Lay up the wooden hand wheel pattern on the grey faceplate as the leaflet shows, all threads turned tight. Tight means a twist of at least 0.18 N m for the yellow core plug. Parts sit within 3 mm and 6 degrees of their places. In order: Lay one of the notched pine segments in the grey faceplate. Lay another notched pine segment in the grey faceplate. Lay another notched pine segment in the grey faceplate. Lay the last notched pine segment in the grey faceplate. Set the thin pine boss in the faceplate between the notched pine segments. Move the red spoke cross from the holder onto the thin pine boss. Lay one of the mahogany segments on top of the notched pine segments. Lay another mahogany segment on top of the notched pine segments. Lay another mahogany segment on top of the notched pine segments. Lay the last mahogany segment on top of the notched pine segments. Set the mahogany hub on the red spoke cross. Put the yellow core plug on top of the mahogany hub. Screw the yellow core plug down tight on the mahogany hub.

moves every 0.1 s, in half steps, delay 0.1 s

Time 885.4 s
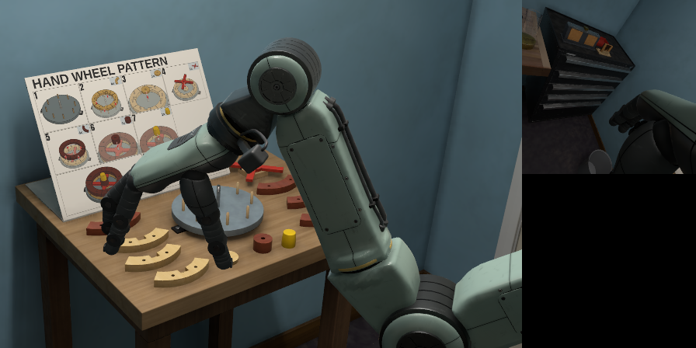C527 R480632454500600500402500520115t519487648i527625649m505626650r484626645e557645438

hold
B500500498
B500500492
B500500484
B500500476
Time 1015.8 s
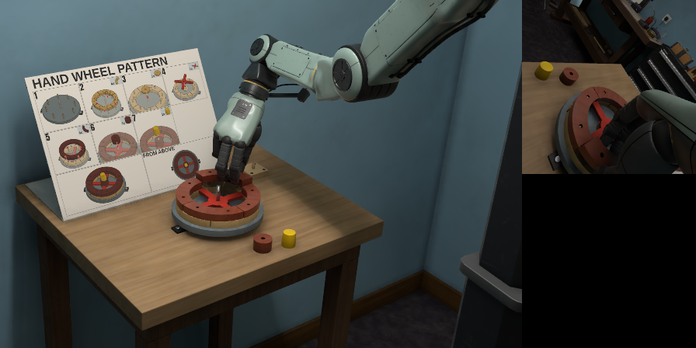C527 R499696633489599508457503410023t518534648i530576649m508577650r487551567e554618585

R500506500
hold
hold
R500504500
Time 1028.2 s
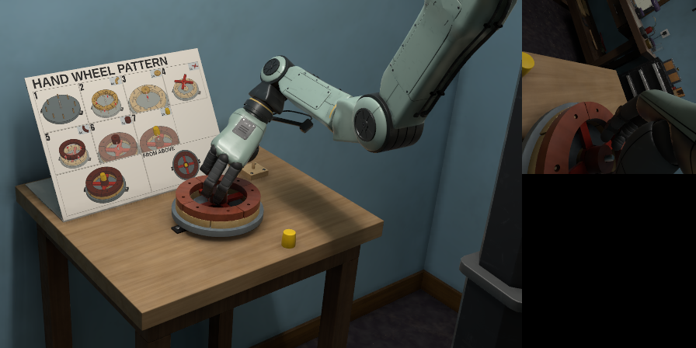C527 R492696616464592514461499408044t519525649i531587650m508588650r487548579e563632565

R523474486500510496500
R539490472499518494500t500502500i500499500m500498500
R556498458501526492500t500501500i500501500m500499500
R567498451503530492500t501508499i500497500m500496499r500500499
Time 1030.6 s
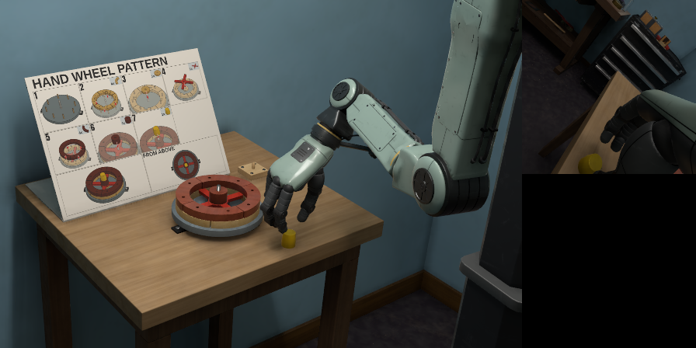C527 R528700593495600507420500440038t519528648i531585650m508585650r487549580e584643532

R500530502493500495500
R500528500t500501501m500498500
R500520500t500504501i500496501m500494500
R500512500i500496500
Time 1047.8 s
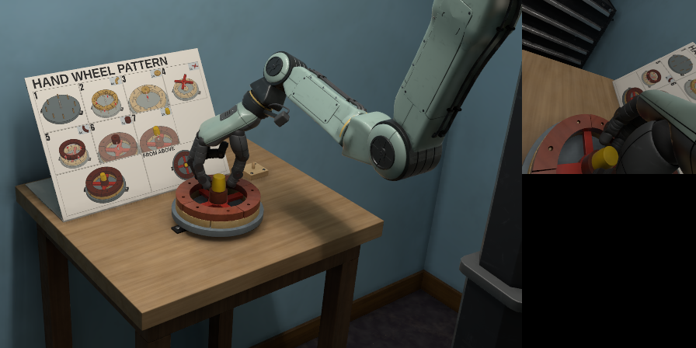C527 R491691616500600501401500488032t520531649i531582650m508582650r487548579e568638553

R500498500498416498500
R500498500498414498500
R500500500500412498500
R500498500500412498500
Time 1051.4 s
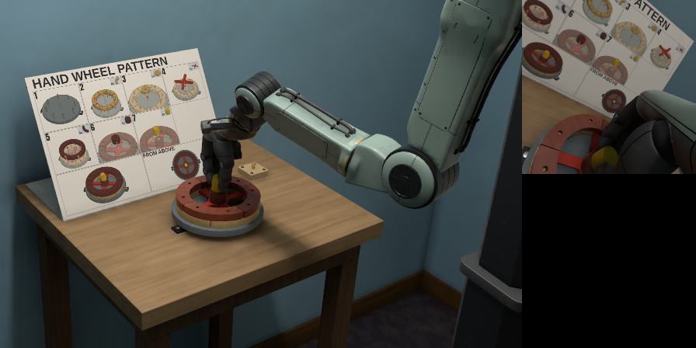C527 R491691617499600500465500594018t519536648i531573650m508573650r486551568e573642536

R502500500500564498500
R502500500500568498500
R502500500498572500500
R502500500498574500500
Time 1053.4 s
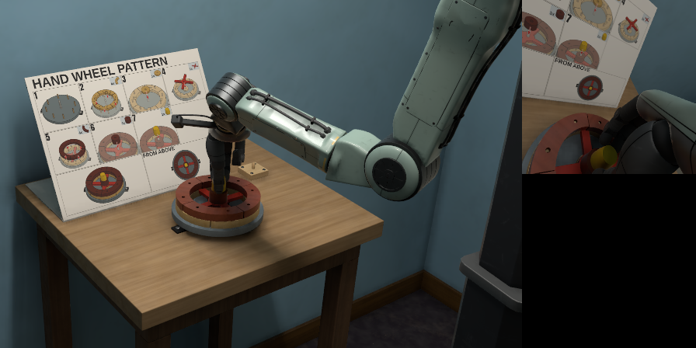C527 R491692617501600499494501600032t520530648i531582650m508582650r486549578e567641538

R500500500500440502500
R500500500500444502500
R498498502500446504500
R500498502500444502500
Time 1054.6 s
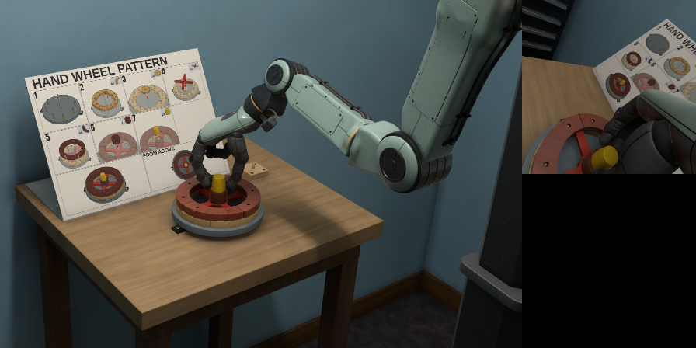C527 R491692616500600501401500517032t520530648i531582650m508582650r486548580e571640546

R500498502498424500500
R500498500498420500500
R500498500498416498500
R500500500500414498500
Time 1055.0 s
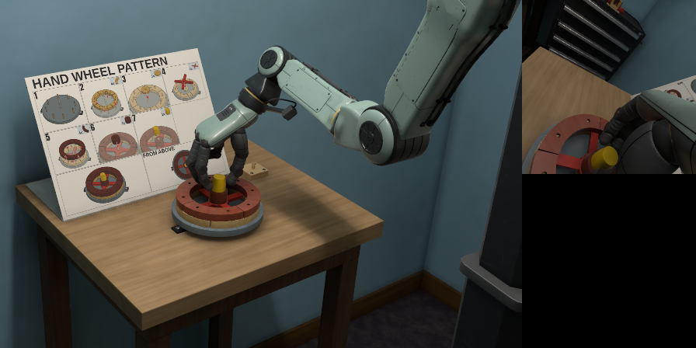C527 R491692616499600501409500460032t520530648i531582650m508582650r486548579e563634561

R500498500500414498500
R500498500498414498500
R500498500498414498500
R500498500500422496500t500503500i500497500m500496500
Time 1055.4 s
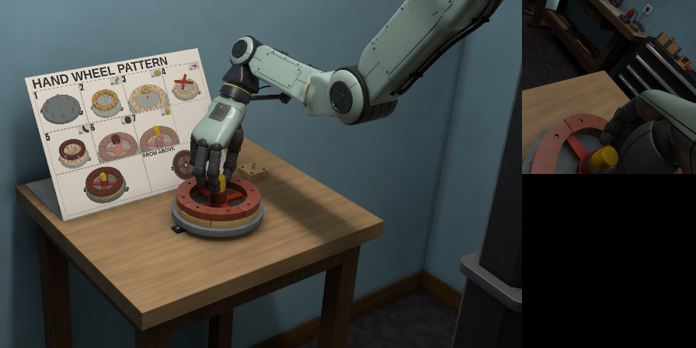C527 R491692616499600501453500412032t520530648i531582650m508582650r486548579e550622576

R500496498500434496500t500504500i500495500m500495500
R500496498500456498500i500495500m500495500
R500498500500482498500t499499500i500495500m500495500
Ri500495500m500495500
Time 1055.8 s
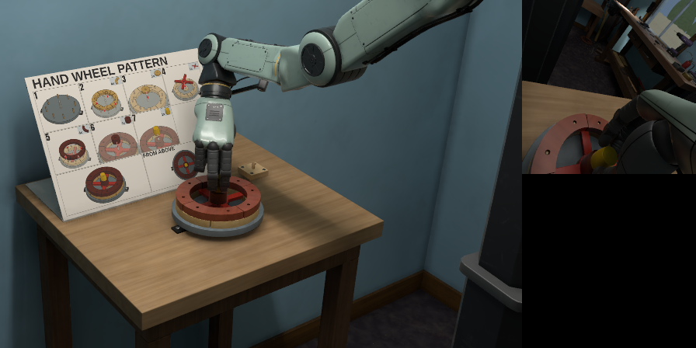C527 R491691616499600500500500400025t520533649i531577650m508577650r486548579e539610584

Ri500495500m500495500
Ri500499500m500499500
R500500500502512500500t501511497i499495498m499495497r500500499
R500500502502534500500t502522494i498491496m499490495r500500496
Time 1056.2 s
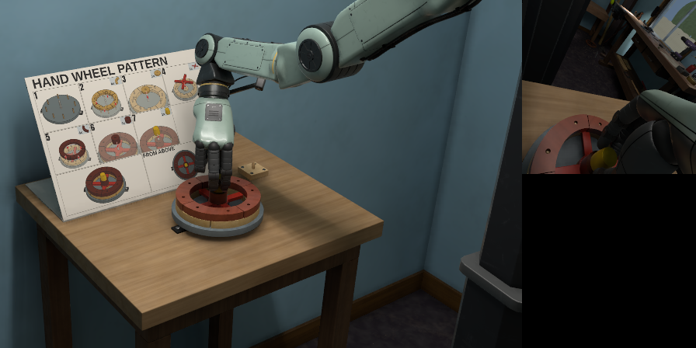C527 R491691616500600499501499400023t519531649i531573650m508574651r486548579e538609584

R502500502500556500500t503531489i497485494m499486493
R502500500500572500500t503526492i498487496m500488495r500500496
R502500500500582500500t504528491i498485495m500487494r500500497
R502500500500586502500r500500497
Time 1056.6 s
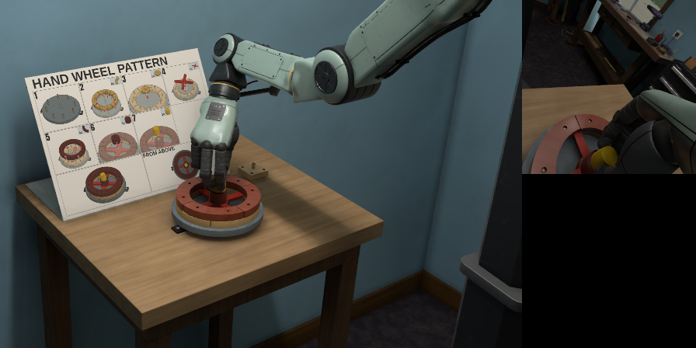C527 R491691616500600500463500407018t518535648i531573649m508572649r486548575e547619579

R502500500500588502500r500501497
R502502498500588500500r500501497
R502502498500584500500
R502500498500582502500t505528490r500501497
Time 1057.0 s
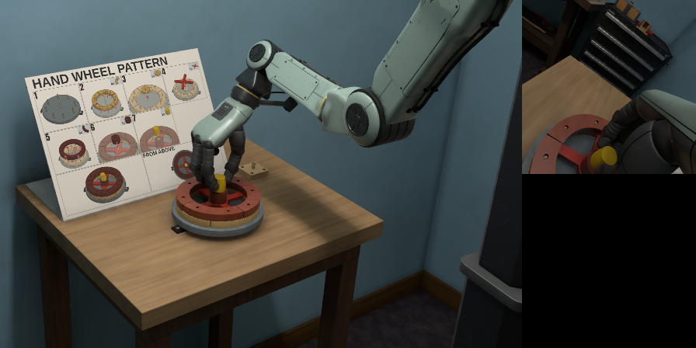C527 R491691617501600500413501450018t518536648i532573650m509573649r486549571e561632564

R502500498502578502500
R502500498502574500500
R502500498502568500500r500502498
R500500498502562500500
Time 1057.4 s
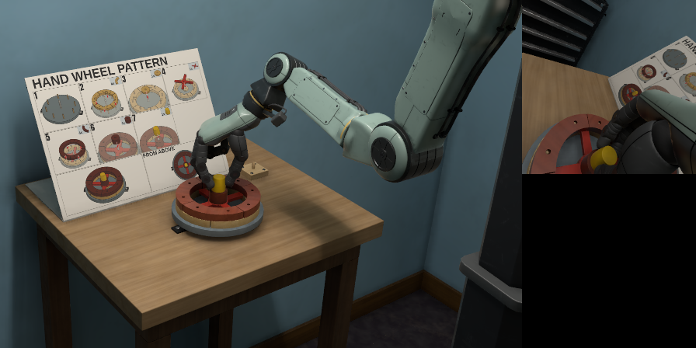C527 R491691617500600500400500508018t519536648i532573650m509573649r486550569e570639549

R500500498502560500500
R500500498500558500500
R500500498500556500500
R500500498502556500500
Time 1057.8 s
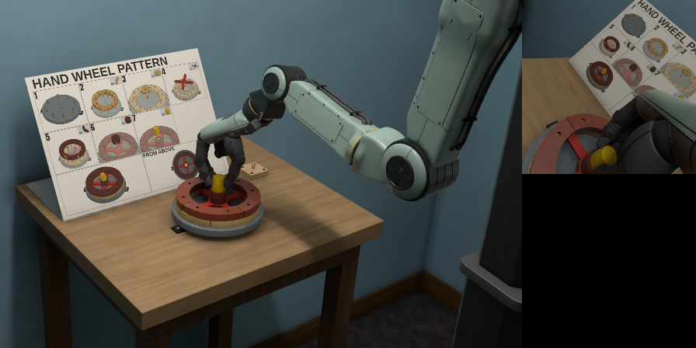C527 R491691617500600499415501552018t519536648i532573650m509573649r486552567e574641540

R500500498502556500500
R500500498502556500500
R500500498502554498500
R500500498500554498500
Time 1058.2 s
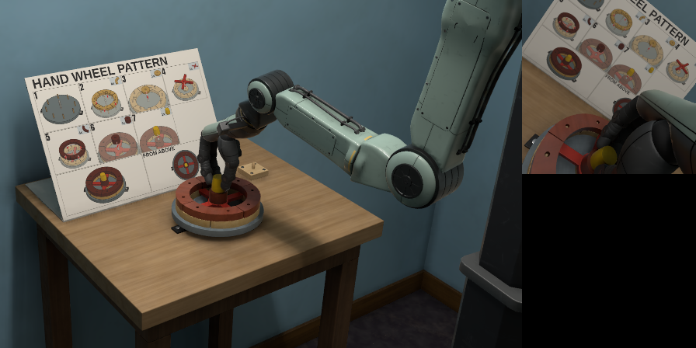C527 R491691617499600500445500583018t519536648i532573650m509573649r486552567e575642536

R500500498500558498500
R500500498500562498500
R498500498500564498500
R498500498500566498500
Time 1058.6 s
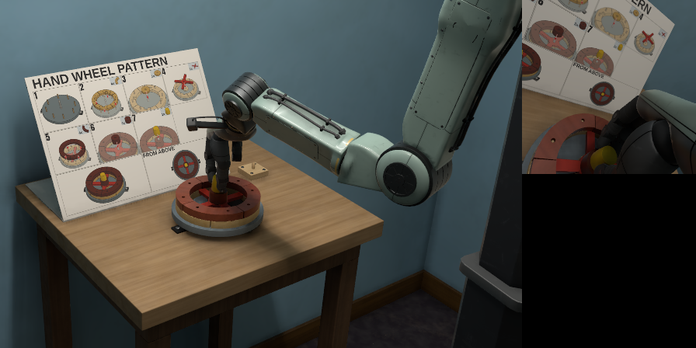C527 R491692617499600499486500599018t519536648i532573650m509573649r486552567e570641537

R500500500500572498500
R498500500500576498500
R498500500500580498500
R498500500500580498500t505522493i497488496m499489496
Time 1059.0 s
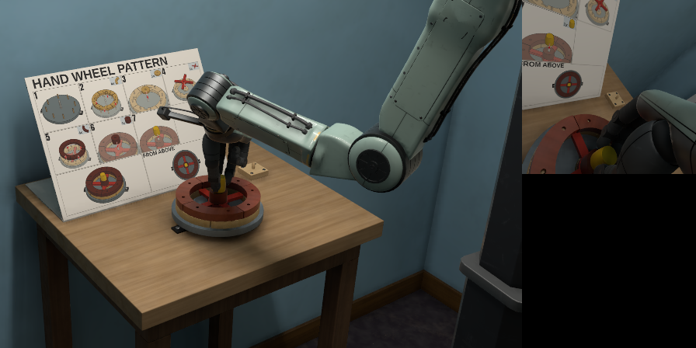C527 R491692617499600500540501592018t519536648i532573650m509573649r486552567e557637543

R500500500500572496500t502509498i499495499m499496499
R500500500498558496500t500499500i500501500m500501500
R500500500498534498500
hold
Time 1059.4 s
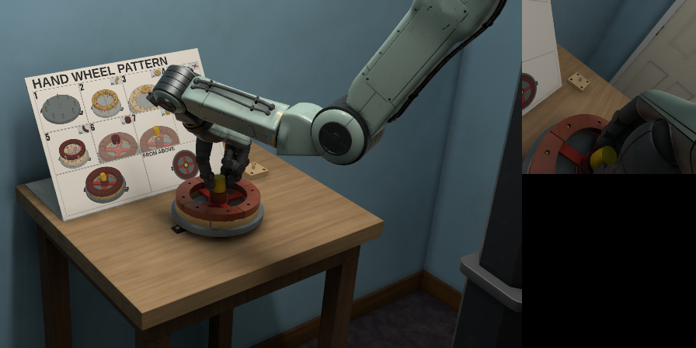C527 R491692616500600501581500558020t519535648i532574650m508573650r486552567e543630551

R500500500500482500500t501500500i500501500m500501500
R500500500500456500500t501498500i500503500m500502500
R500500500500436500500t501495500i500507500m500507500r500499503
R500500500500422500500t500495500i499506500m500508500r500499506
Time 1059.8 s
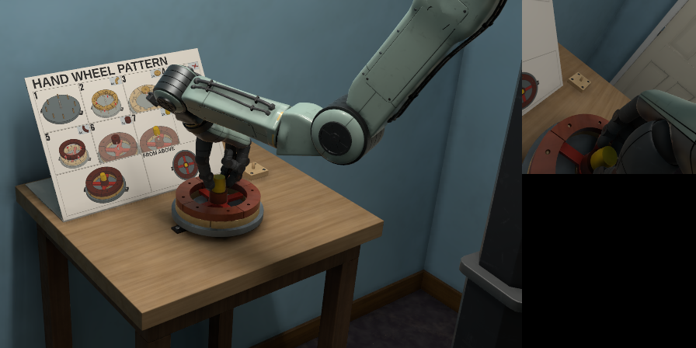C527 R491692617500600500574500567024t519533648i532576650m509576650r486552567e545632549

R500500500500418500500t500498500m500505500r500499506
R502500500500420500500t500501500r500499507
R502500500502424502500m500499500r500499506
R500500500502428502500r500498505
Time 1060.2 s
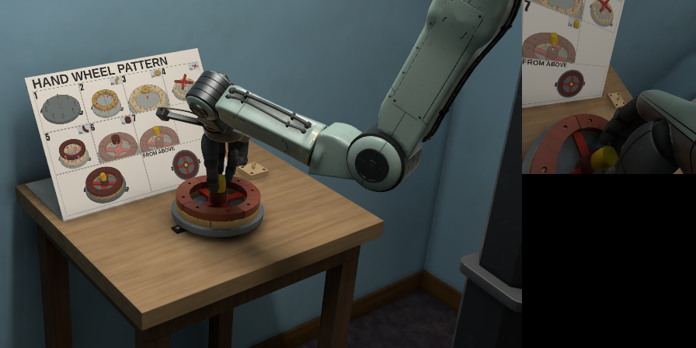C527 R491691617501600499523501597034t519529648i531582650m509582650r486550574e561639541

R500500500500434502500
R500502500500438502500r500499502
R500502500500442502500
R500500500500444502500
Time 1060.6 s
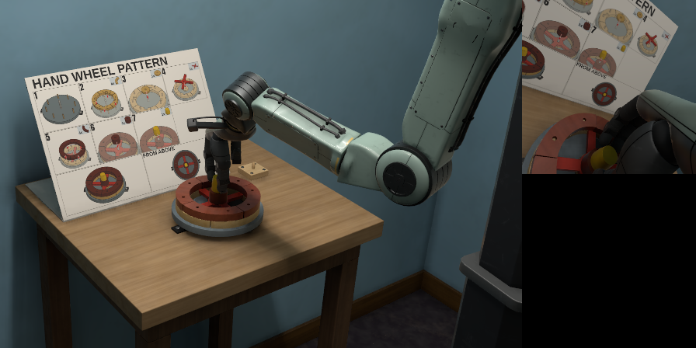C527 R491692617501600500471501596032t519530648i531582650m509582650r486548579e571641537

R500500500500444502500
R500500500500444500500
R500500500500446500500
R500500500500446502500
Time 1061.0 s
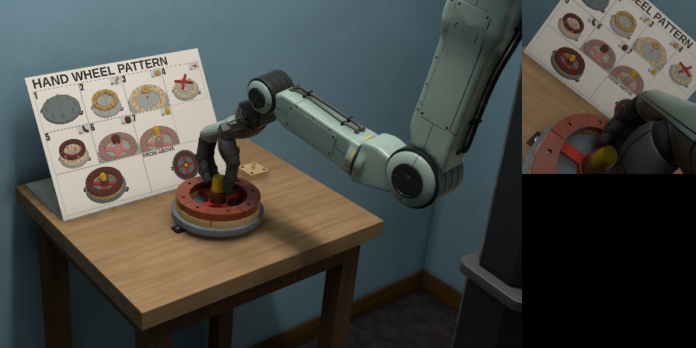C527 R491691616501600500434500575032t519530648i531582650m509582650r486548580e575642537

R500502500498444502500
R500500502498442500500
R500500502498442500500
R500500500498440500500
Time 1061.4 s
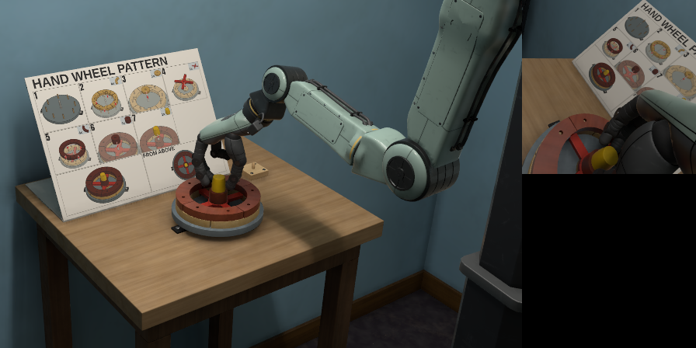C527 R491692617500600501408500540032t519530648i531582650m509582650r486548580e573641541

R500500500500434500500
R500500500500428500500
R500500500498426498500
R500500500498422498500
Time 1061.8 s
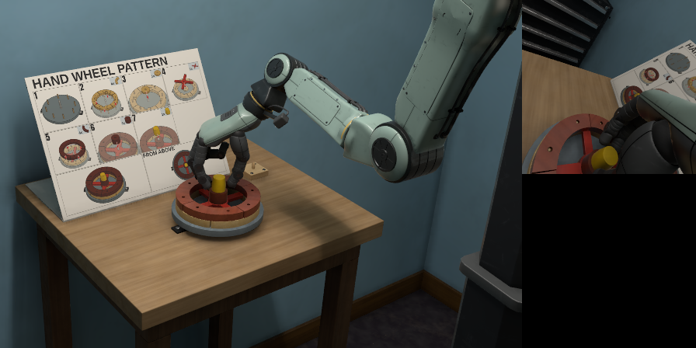C527 R491692616500600501400500491032t519530648i531582650m509582650r486548580e568638552

R500500500498416498500
R500498500498414498500
R500498500498414498500
R500498500498414498500
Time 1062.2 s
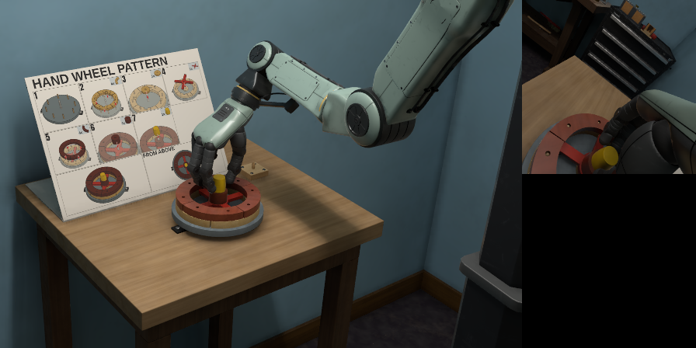C527 R491692616499600501425500434032t519530648i531582650m509582650r486548580e558629568

R500498500498414496500
R500498500500420496500t500502500i500496500m500497500
R500496498500434498500t500503500i500495500m500495500
R500496498500454498500t500503500i500494500
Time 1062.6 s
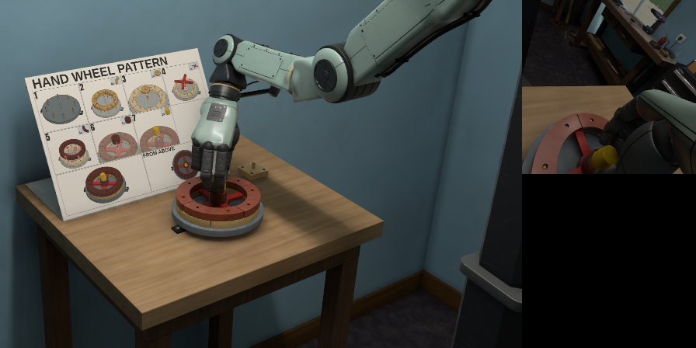C527 R491692617499600500480500402031t519531648i531581650m509581650r486548580e543615581

R502498498500478498500t500503501i500494500m500495500
R502498498t500503501i500494500m500495500
Rt500498500i500494500m500495500
Rt501505499i499497499m499498499
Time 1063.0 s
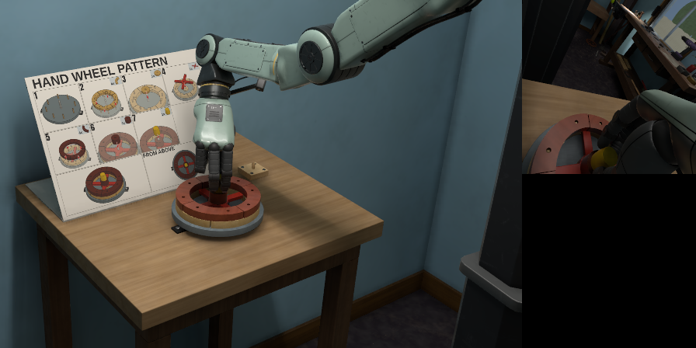C527 R491692616499600500501500400023t519533649i531574650m509575650r486548580e538610584

R500500500500510498500t502518495i498492497m499494497r500500497
R500500502500532498500t503530491i497488495m499489495r500500496
R500500502500554500500t504533488i497485494m499487494
R500500500500572502500i497484494r500500496
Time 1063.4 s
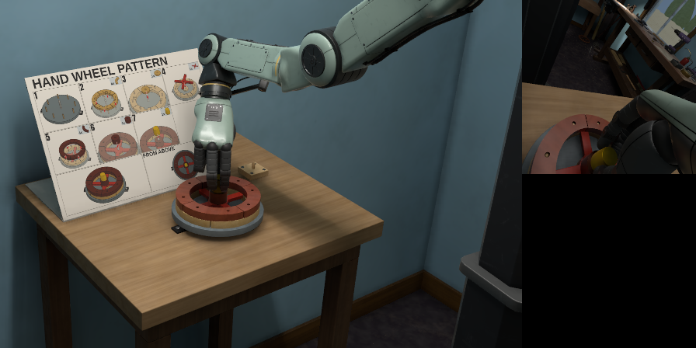C527 R491692616500600500490500401019t519535649i531573650m508573649r486549577e540612583

R500500500500582502500i497483494m500486494
R500500500500586500500r500500497
R500500500502586500500r500501497
R500502500502586500500
